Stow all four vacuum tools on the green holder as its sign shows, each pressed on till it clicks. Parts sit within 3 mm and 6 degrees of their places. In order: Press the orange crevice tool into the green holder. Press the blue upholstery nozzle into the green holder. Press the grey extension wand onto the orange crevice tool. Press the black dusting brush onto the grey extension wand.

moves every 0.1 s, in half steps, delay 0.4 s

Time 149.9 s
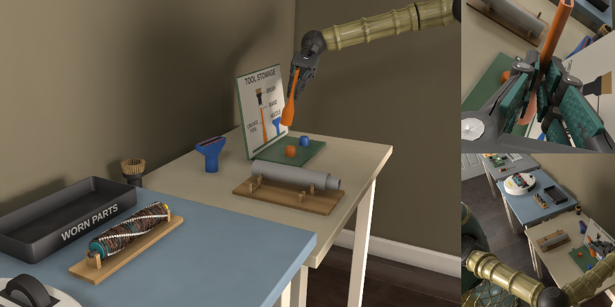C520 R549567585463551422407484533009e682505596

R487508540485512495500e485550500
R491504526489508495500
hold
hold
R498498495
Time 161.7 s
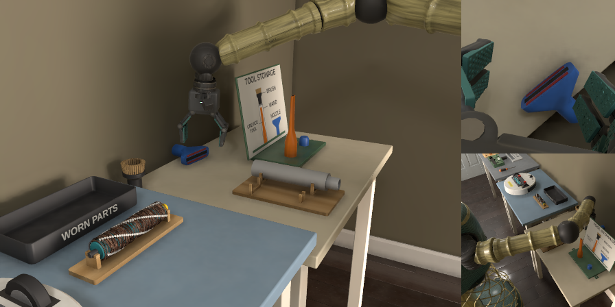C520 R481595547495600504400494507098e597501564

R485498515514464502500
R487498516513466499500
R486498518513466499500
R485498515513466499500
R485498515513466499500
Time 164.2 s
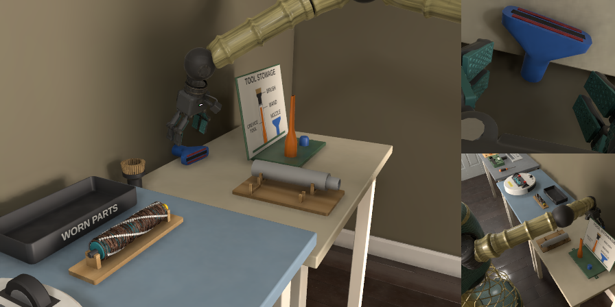C520 R468595560479593529439511421098e588486550

Re476468444
Re476472444
Re476478444
Re478482445
Re479486447
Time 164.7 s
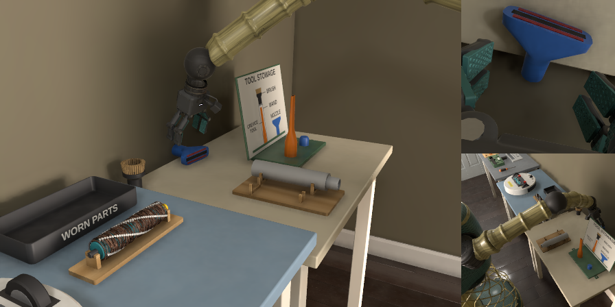C520 R468595560479593529439510421098e581475536

Re479488447
Re479490447
R499500497502500501500e480494450
Re485498463
R500500500
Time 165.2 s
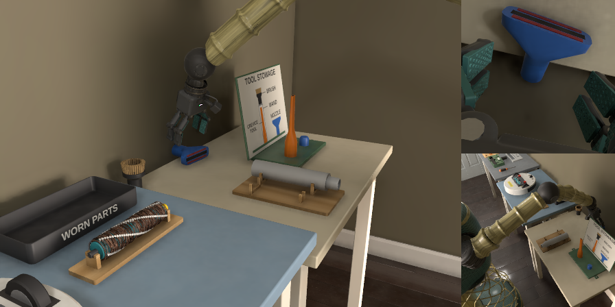C520 R469595561479594529439510421098e575469522

hold
hold
hold
R496522505
R492542514e496540533
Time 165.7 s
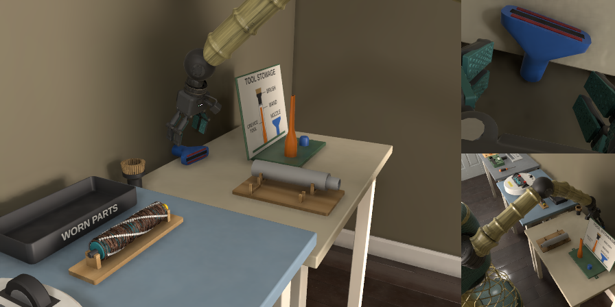C520 R468594560479593529439511421098e571468511

R490550518498500499500e499548543
R490544518e501544538
R493538512e499542532
R492532508499500502485e502534529
R498516504e506516522
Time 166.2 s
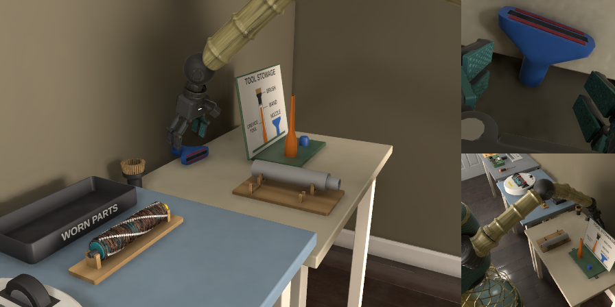C520 R468599562479593529439511421098e570472515

R505502498e508498512
R511492490502500501500e509486508
R518490484e509480508
R521494483e507476499
R523500482e504476491
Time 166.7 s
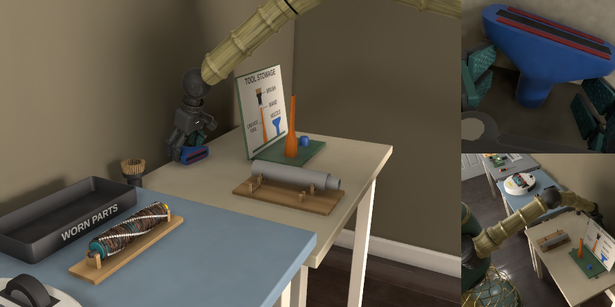C520 R466609565479594528439510421084e570482523

R524500480e502478490
R521500483e504480491
R512500492e502490494
R503500497e499498497
hold
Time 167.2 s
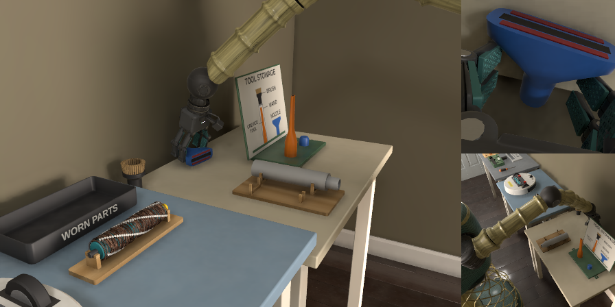C520 R470608561479593529439510421083e573477523

hold
hold
hold
R489500504497496501500
R479500508497492503500
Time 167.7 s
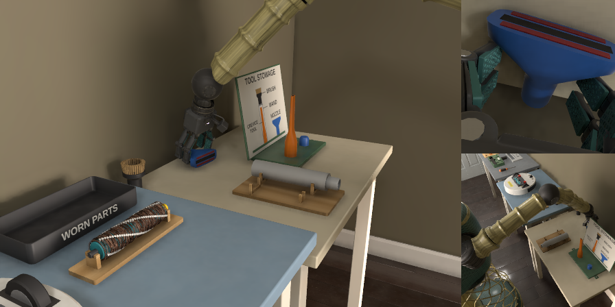C520 R473608559479593529439510421083e573474522

R477502512497492503500
R481504509497494503500
R489500506497496501500
R496498500
hold
R501500498500500500460
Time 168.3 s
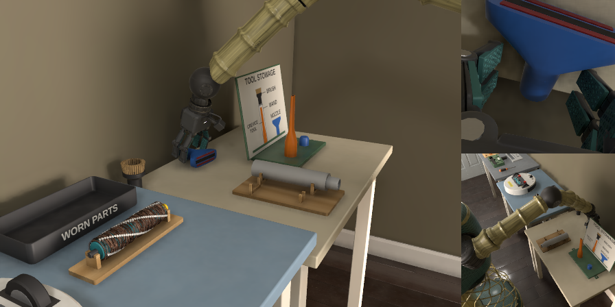C520 R470608561476594526442508419083e574477526

R500500500500500500460
R500500500500500500460
R501500498500500500460
R501500498500500500461
hold
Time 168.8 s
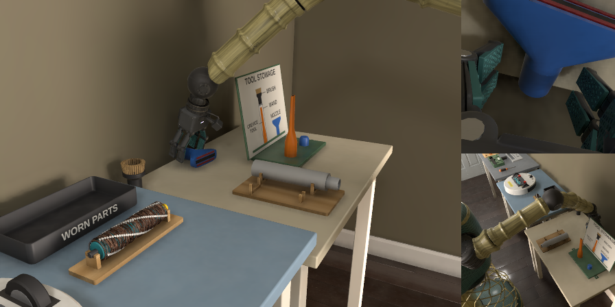C520 R468608561476594524444507417072e574479529

hold
hold
R500468500e507476494
R502436501499502502500e515454496
R504418502498510504500
R507424503496520505500
